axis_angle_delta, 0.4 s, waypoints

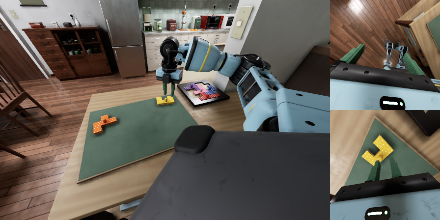R 458 -475 79, 0 1 -100, -97 -24 0, 28. L 360 246 287, 0 0 -100, 0 -100 0, 110. Base. Head -55 42. Camera 198 -69 394, 43 -61 -67, -82 -57 0

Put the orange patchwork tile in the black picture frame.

right position: 6.8 12.6 0.1; rotation: 0.00 -0.01 1.00 22.1; gripper: 3.4
left position: 0.0 0.0 0.0
base: 0.0 0.0 0.0
